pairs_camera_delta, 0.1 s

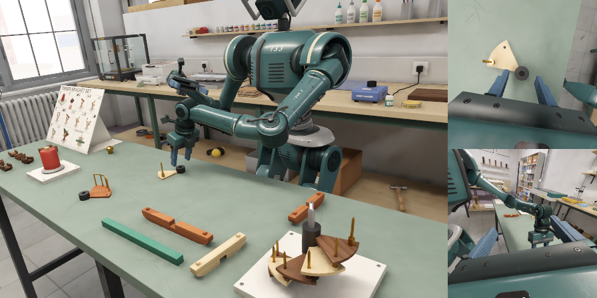R -122 -230 1271, 44 35 -83, -86 -12 -50, 110. L -156 38 1207, -17 81 57, 68 -32 66, 54. Base. Camera 498, -8 -93 -35

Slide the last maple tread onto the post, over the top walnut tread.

R: position x=+0 y=+0 z=+0 | L: position x=-4 y=+17 z=+11 rotation rx=-0.1 ry=-0.1 rz=+0.2 | base forward=+0 left=+0 turn_left=+0.0
